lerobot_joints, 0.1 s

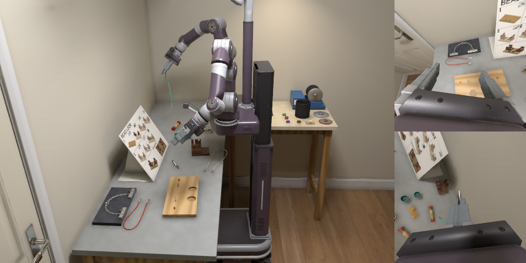R joints 37 -6 17 110 51 49 31, 432 -300 411, 60 29 -75, 80 -26 55, 3. L joints 79 -1 30 113 73 47 21, 282 506 322, 74 12 -67, -21 -90 -39, 94. Torso joints 778. Base. Camera 122 1893 1021, 5 -90 -43, -100 -3 -4
{"right_j1.pos": 36.5, "right_j2.pos": -6.4, "right_j3.pos": 17.4, "right_j4.pos": 110.4, "right_j5.pos": 51.2, "right_j6.pos": 49.2, "right_j7.pos": 31.4, "right_grip.pos": 3, "left_j1.pos": 78.9, "left_j2.pos": -1.5, "left_j3.pos": 30.0, "left_j4.pos": 113.3, "left_j5.pos": 73.3, "left_j6.pos": 47.1, "left_j7.pos": 20.9, "left_grip.pos": 100, "t1.pos": 778.1, "forward.pos": 0.0, "left.pos": 0.0, "turn_left.pos": 0.0}

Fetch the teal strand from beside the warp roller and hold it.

{"right_j1.pos": 36.5, "right_j2.pos": -6.4, "right_j3.pos": 17.4, "right_j4.pos": 110.4, "right_j5.pos": 51.2, "right_j6.pos": 49.2, "right_j7.pos": 31.4, "right_grip.pos": 0, "left_j1.pos": 78.9, "left_j2.pos": -1.5, "left_j3.pos": 30.0, "left_j4.pos": 113.3, "left_j5.pos": 73.3, "left_j6.pos": 47.1, "left_j7.pos": 20.9, "left_grip.pos": 100, "t1.pos": 778.1, "forward.pos": 0.1, "left.pos": 0.1, "turn_left.pos": 0.0}
